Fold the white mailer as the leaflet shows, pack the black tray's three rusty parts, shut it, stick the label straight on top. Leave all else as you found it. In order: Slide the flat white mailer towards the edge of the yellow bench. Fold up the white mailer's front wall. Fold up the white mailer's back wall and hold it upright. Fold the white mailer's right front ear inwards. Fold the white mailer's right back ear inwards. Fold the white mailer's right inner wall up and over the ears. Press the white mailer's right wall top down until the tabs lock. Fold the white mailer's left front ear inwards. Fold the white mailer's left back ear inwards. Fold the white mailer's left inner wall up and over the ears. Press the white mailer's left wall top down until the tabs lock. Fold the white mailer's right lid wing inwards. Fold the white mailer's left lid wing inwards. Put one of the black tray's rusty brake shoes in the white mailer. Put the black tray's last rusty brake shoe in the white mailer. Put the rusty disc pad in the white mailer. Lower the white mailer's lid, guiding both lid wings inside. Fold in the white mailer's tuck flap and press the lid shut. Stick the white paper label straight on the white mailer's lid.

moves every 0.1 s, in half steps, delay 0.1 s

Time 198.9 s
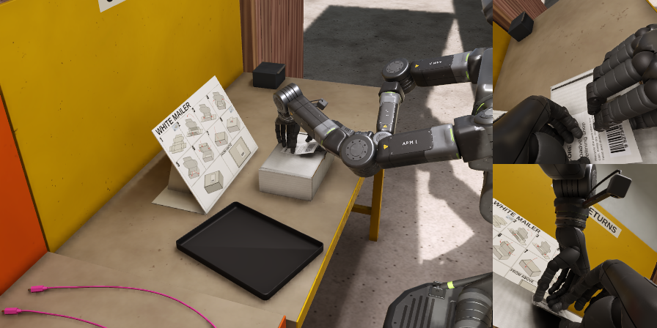C532 R541726644424557532451418531020t516527625i521564627m505561625r488560621l473564609e618692690 L525729645499599486496486401025t515474625i521435625m504434625r487432622l473431609e566693567

L502518496496500498500
R505496498t498500500 L502520496
R511496496t498501500 Li501487502
R516494494
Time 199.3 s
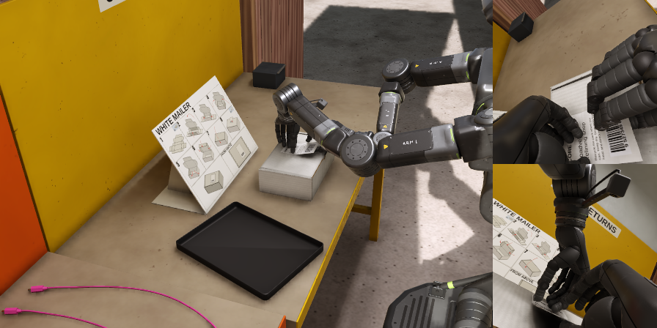C532 R541726644424557532451418531021t515526624i521562625m504562626r488563622l473565609e618692690 L525729645499599486495486401025t515474625i521435625m504433625r487432622l473431609e566693568

R523496493t498501500
R529496489t498501500 Li500486502
R535496485 Lm499492502
R529498489t501502500 Li500485502
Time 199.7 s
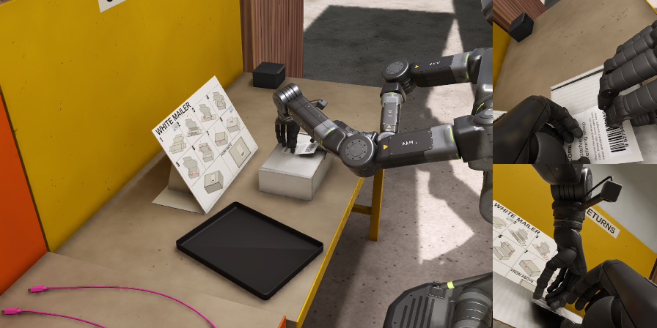C532 R545725642424557532451418531019t514528624i521562625m504562626r488563622l473565609e618692690 L525729645499599486496486401025t515474625i521434625m504433625r487432622l473431609e566693567

R524500491t501503500e499500497
R518500495 Lm500494502
hold
R502500501 Li501485501
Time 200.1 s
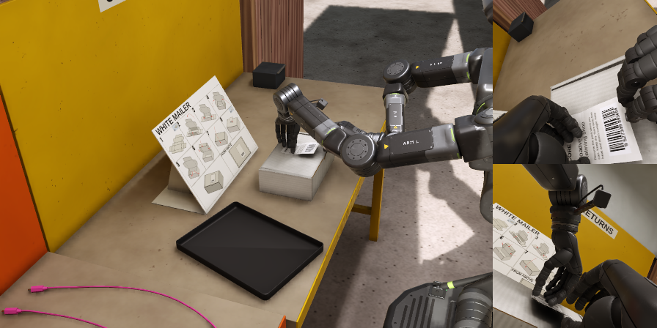C532 R550725640424557532451418531016t514531624i521562625m504562626r488563622l473565609e618693689 L525729645499599486496486401026t515474625i521434625m504432625r487432622l473431609e566693567

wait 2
Li501486502m500495503
hold
R497500501
R498500499
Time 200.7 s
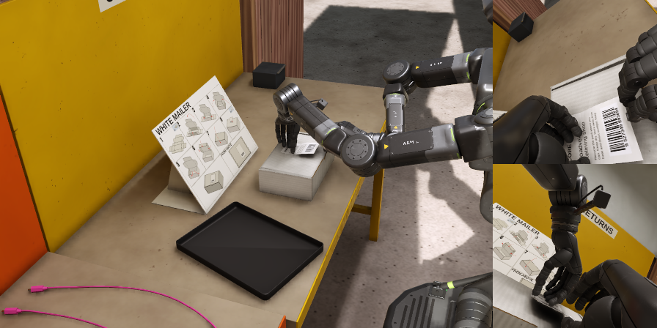C532 R550725640424557532451418531016t514531624i521562625m504562626r488563622l473565609e618693689 L525729645499599486496486401027t515474625i521432625m504432625r487432622l473431609e566693568

R498500499
hold
hold
R507496503499500497500t501499500i500501500m500501500r500501500l500501500
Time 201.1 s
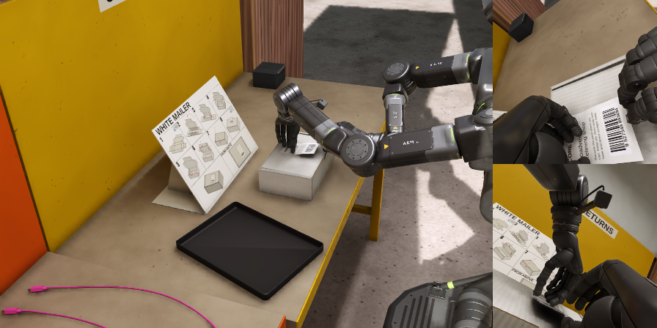C532 R550725640424557532451418531016t514531624i521562625m504562626r488563622l473565609e618693689 L525729645499599486495486401027t515474625i521432625m504432625r487432622l473431609e566693568

R541482506497496492500t501494500i500506500m500507500r500506500l500507500 L503514497
R576466517494490484500t500488500i500512500m500512500r500510500l500512500e530470555 L506508496i500487503
R582456555492480470500t500485500i500515500m500515500r500511500l500513500e564436604 L519508491
R569452593489472457500r500511500l500509500e611402641 L534510487i500490502
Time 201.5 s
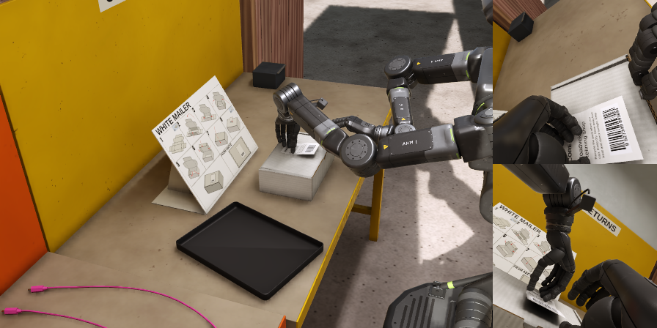C532 R559722642428564527444423530034t515523624i521572625m504572626r488571622l473574609e621691694 L526729645499599486496486401029t515474625i521429627m504430627r487432622l473431609e566693567

R559450615487468452500l500505500e656382649 L545512483496502498500i501493501m500498501
R557446616485468451500e685380625 L550514481i502496500m500501500
R555452606487470452500e692398590 L549514480i502497500m500502499
R548456597487472457500l500501500e674420552 L542512480i502497500
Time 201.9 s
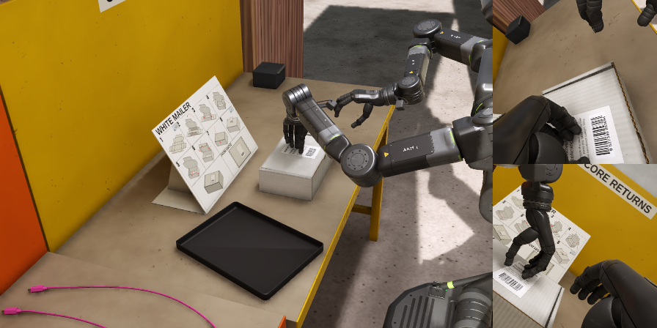C532 R571713664449586507417449521050t515515624i521579625m504579626r488579622l473581609e648670721 L533729642498599486495486401030t515474625i520428627m504430627r487432622l473431609e566698561

R534466569488478468500 L539510478i502497500m500501499
R516480532 L540510479i502498500m500502499
L533510482i502500500
L517512486i501501500
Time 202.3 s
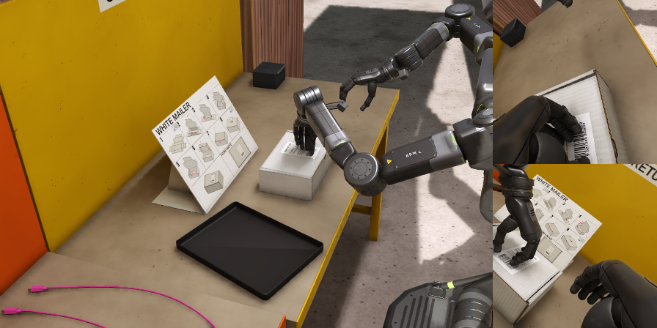C532 R578708675465594496407465513050t515514624i521579625m504579626r488580622l473582609e674658728 L541729640499599486495486401029t515474625i521428626m504431626r487432622l473431609e567702557

R499500497500500500500
Li501502500
Li500503500
L502512492i500503500
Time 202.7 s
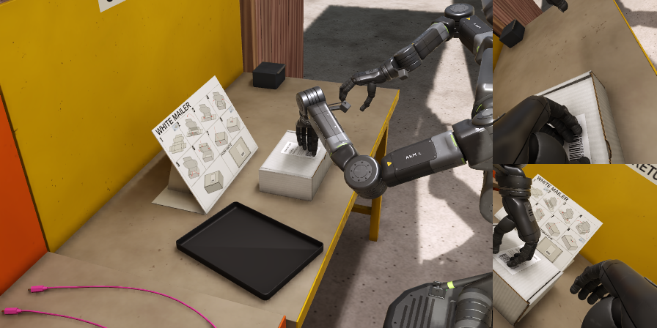C532 R578708675465594496407466513050t515514624i521579625m504579626r488580622l473582609e674658728 L542729639499599486495486401028t515474625i522429626m504432626r487432622l473431609e567703555

Li500503499
Li500503499
Li500503499m500501500
R501498494
hold
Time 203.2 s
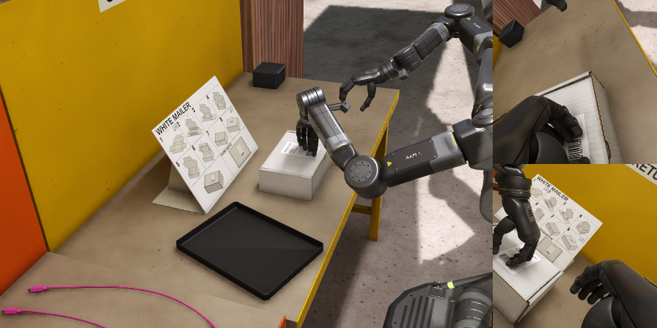C532 R578708675465594496407466513050t515514624i521579625m504579626r488580622l473582609e674658728 L542730639499599486495486401026t515474625i522432625m504433625r487432622l473431609e567703555

hold
hold
L497466477500492500500t500506500i499494501m500493501r500495500l500494500
L493428457503484499500t500511500i499486501m501486501r500489500l500488500
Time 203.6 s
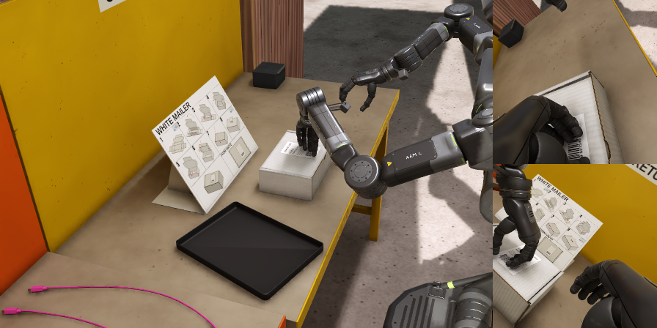C532 R578708674465594496407466513050t515514624i521579625m504579626r488580622l473582609e673658728 L542730639499599486495486401026t515474625i522433625m504433625r487432622l473431609e567703555

L484418424511468501500t500513500i499485501m500484500r501488500l500488500
R503496495 L481444397517458501500t500509500i500491500m500491500r501491499l500492500e501506393
L479462378522450501500l500496500
L479464378522448501500r500498500
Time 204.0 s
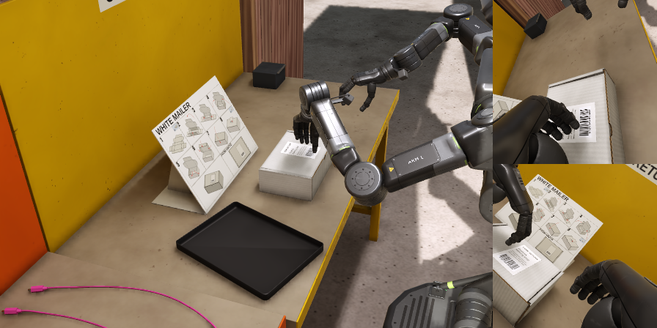C532 R578708674465594496407466513050t515514624i521579625m504579626r488580622l473582609e673658728 L539718626501600492514492401054t515487625i521418626m504417626r488419622l473417610e566702542

L479464378520448500500m500501500
L478466380520448500500
L480466381520448500500
L481468388520452500500
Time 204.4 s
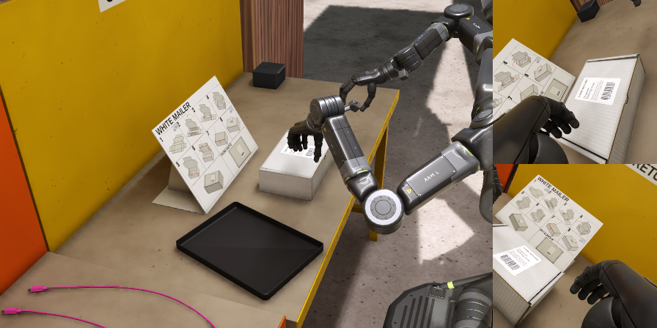C532 R578708674465594496407466513050t515514624i521579625m504579626r488580622l473582609e673658728 L535711603500600507548507413056t515488625i521418626m504417626r488417622l473415610e572705517

L490478427513470501500
L495490472504488500500
hold
hold
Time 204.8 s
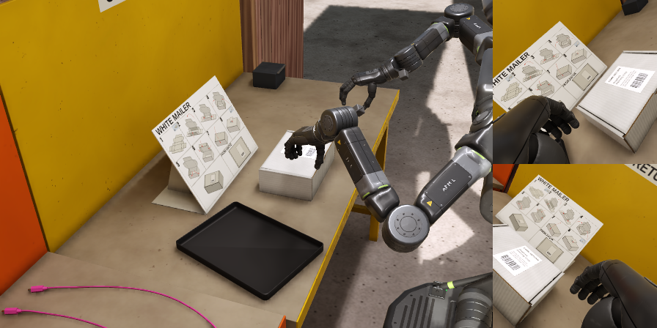C532 R578708674465594496407466513050t515514624i521579625m504579626r488580622l473582609e673658728 L532706588497599517567515427056t515488625i521418626m504418626r488417622l473415610e579704503

hold
L503500499
hold
hold
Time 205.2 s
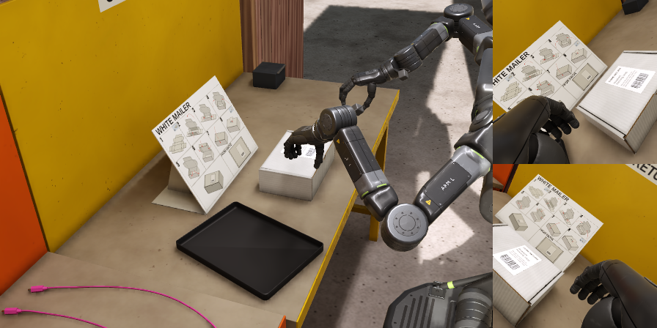C532 R578708674465594496407466513050t515514624i521579625m504579626r488580622l473582609e673658728 L532706588497599516567514427056t515488625i521418626m504418626r488417622l473415610e579704503

hold
hold
hold
hold
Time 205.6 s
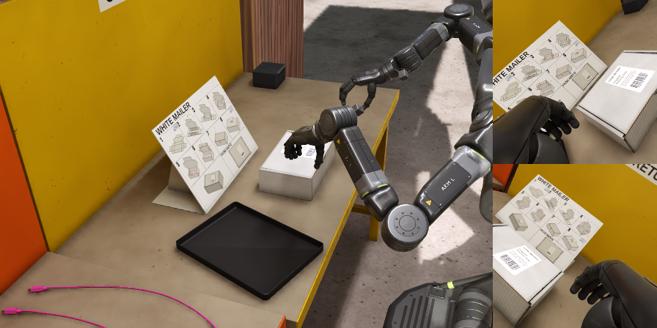C532 R578708674465594496407466513050t515514624i521579625m504579626r488580622l473582609e673658728 L532706588497599516567514427056t515488625i521418626m504418626r488417622l473415610e579704503

hold
hold
hold
hold
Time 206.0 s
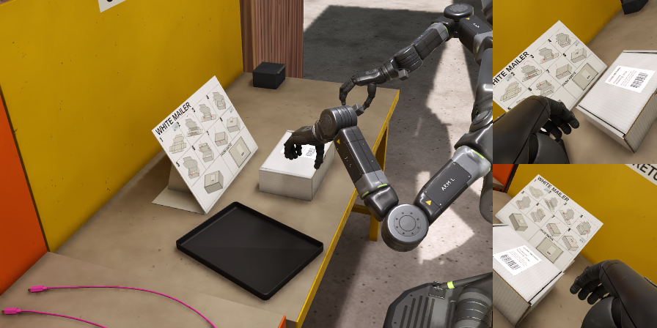C532 R578708674465594496407466513050t515514624i521579625m504579626r488580622l473582609e673658728 L532706588497599516567514427056t515488625i521418626m504418626r488417622l473415610e579704503

done
